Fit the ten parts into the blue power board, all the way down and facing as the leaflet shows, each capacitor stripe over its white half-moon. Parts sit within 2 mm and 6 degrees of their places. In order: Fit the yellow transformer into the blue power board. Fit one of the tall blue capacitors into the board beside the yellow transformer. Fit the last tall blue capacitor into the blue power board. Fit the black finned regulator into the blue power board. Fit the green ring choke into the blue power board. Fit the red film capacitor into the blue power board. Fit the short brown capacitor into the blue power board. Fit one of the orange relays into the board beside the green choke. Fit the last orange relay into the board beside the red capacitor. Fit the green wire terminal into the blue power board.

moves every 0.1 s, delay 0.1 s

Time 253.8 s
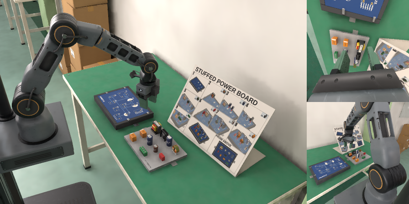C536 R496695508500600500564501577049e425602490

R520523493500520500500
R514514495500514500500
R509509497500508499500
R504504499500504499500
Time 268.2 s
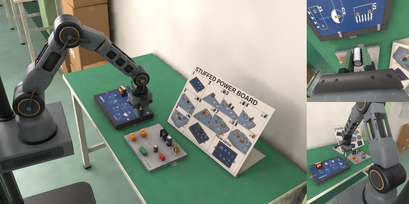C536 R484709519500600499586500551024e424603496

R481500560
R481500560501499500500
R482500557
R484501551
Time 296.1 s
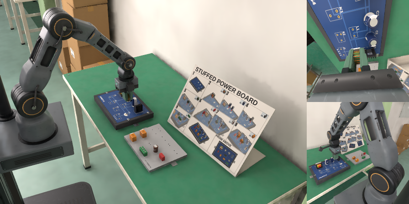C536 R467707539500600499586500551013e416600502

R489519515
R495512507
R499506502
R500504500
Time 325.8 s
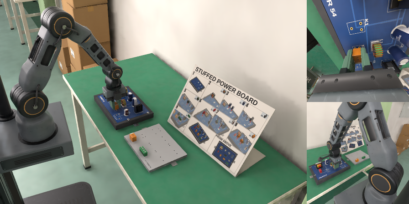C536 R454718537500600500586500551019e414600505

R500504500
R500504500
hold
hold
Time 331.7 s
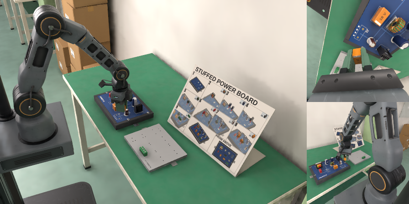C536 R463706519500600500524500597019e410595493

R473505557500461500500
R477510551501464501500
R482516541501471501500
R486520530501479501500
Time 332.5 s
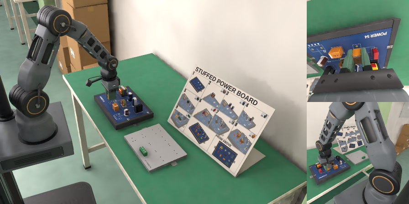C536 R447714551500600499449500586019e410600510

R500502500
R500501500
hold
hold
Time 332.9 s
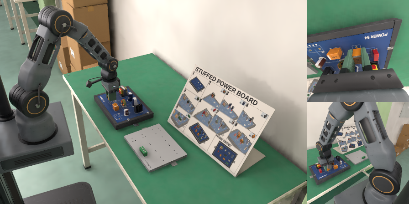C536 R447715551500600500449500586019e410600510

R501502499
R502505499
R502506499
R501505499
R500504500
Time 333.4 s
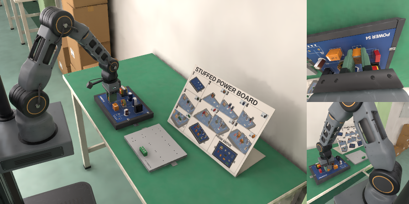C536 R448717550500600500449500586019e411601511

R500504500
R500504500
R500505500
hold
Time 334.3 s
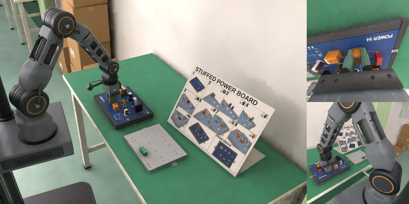C536 R448719550500600500449500586019e412602512

hold
hold
hold
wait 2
R500494499
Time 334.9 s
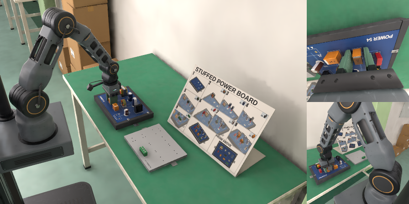C536 R448719550500600500449500586031e412602512

R500488499
R500480498
R501476497500498500500
R505480489500494500500
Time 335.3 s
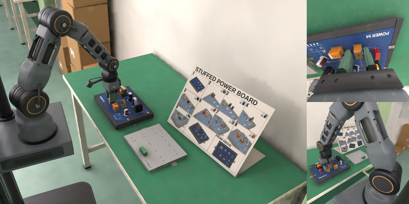C536 R448712550500600500448500585031e409599508

R510488479500489500496
R517495467500483500500
R521499457499477500500
R524500449499473499500
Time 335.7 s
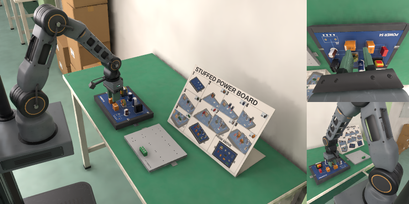C536 R454709540500600501433499574027e409597503

R527500444499471499500
R528500442499470499500
R528501442499469500500
R528501442499469500500
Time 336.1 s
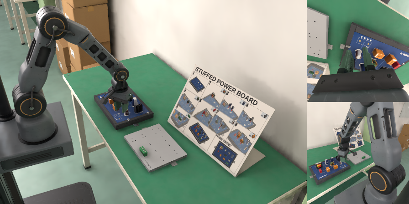C536 R465709517500600501409500541027e412596494

R528500441499469500500
R528500442499469499500
R528501442499470499500
R528505442499470499500
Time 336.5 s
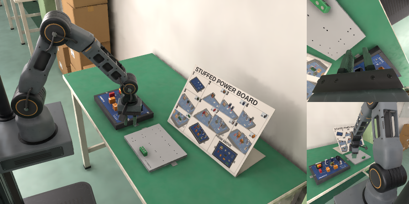C536 R479709491500600501400500492027e420598484

R527510445499471499500
R523516453498475500500
R519519461498480500500
R513516473499486499500
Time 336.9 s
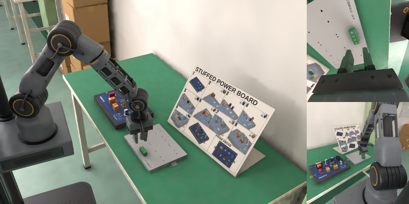C536 R488714473499600500409500459027e427603477

R508511484500491499500
R504505493
hold
R500501499499500500500
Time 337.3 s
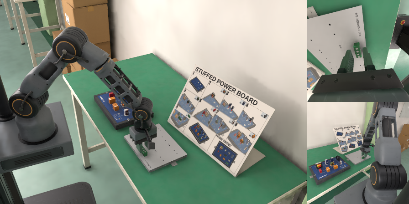C536 R491718467500600501414500449027e432607473

hold
hold
R500502502
R500505503500499500500
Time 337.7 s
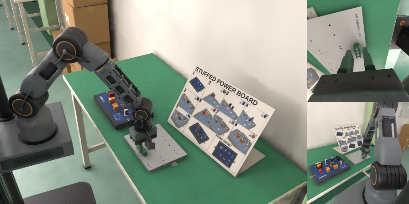C536 R491718467500600500414500449027e432607474

R500510503
R500512501
R500511500
R500508500
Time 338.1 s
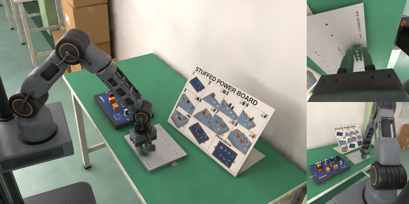C536 R491722467500600500414500449027e434608474

hold
hold
R500500500500500500473
hold
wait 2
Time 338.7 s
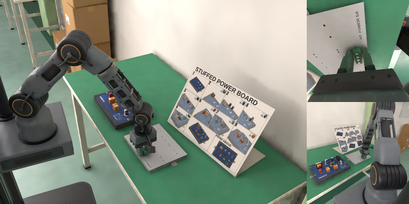C536 R491723467500600500414500449026e435609474

hold
hold
hold
hold
R500494500
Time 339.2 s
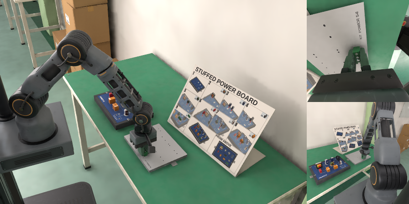C536 R491723467500600500414500449015e435609474

R499488501
R497478505
R493473511
R488475522
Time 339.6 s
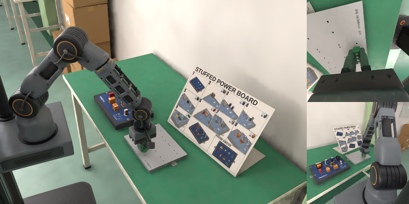C536 R489716469500600500414500449015e430605475

R482483533
R476492544
R471498552501501500500
R469500556
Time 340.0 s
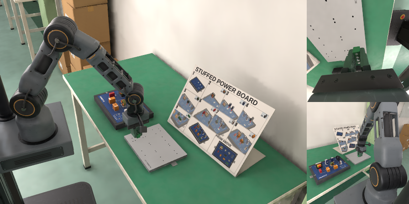C536 R481711483500600499414500449015e423600480

R469500557
R468500557
R469501555
R473505548
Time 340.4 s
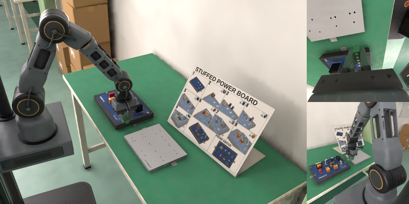C536 R467711507501600499414500449015e415596489

R478509539
R485510528
R491509517
R496506508
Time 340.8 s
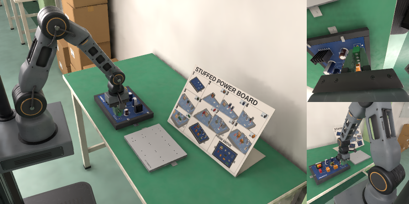C536 R459714521500600500414500449015e413597497

R499504503
hold
R500501500
hold
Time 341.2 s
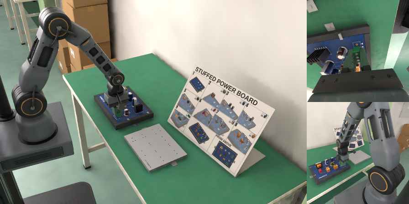C536 R458716522500600500414500449015e414597497

hold
R501502499
R501504498
R500505498
R500505499
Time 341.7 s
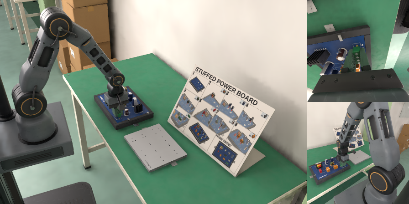C536 R458717522500600500414500449015e414598498

R500505500
R500505500
R500504500
R500504500
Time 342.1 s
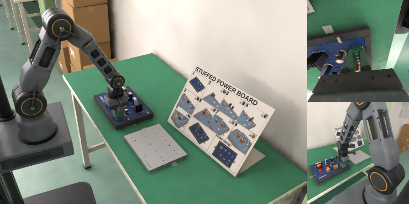C536 R458719522500600500414500449015e416599498

hold
hold
R500502500500500500514
R500501500500500500512
hold
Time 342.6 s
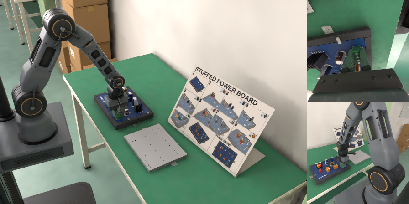C536 R458719522500600500414500449016e416599499

hold
hold
R500500500
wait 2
R500497500
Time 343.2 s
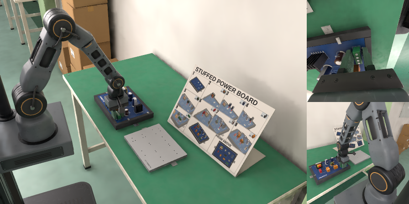C536 R458720522500600500414500449027e417599499

R500494500
R500487500
R499481500500500500540
R498474499500500500540
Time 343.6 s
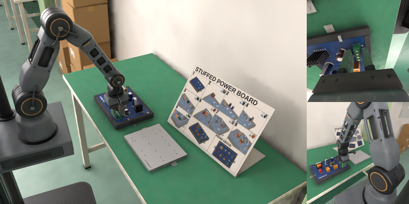C536 R458716522500600500414500449027e415598498

R495470497500500501540
R490467494500500501540
R485467491500500500540
R480467488500500500540
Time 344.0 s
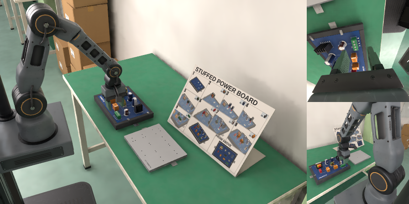C536 R455703520500600500414500449054e405593492

R476469486500500500535
R477473487
R480478490
R487485493
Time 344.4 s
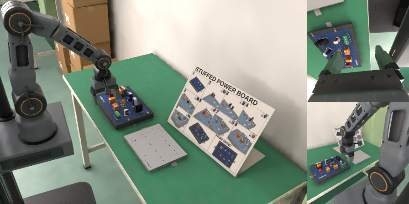C536 R445690514501600500414501449094e386588481

R492491495
hold
R499499500
hold
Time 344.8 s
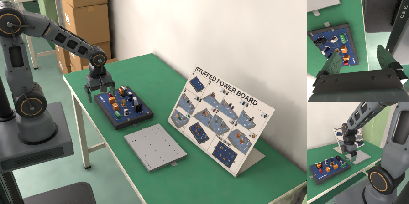C536 R443687513500600500414500449094e382588480

R500500500
hold
hold
hold
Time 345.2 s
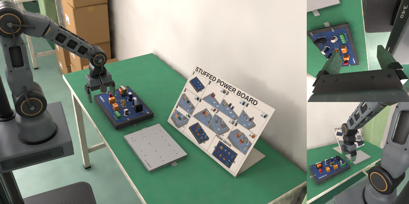C536 R443687513500600500414500449094e382588480

hold
hold
hold
hold
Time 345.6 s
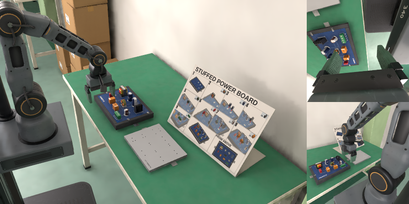C536 R443687513500600500414500449094e382588480

done
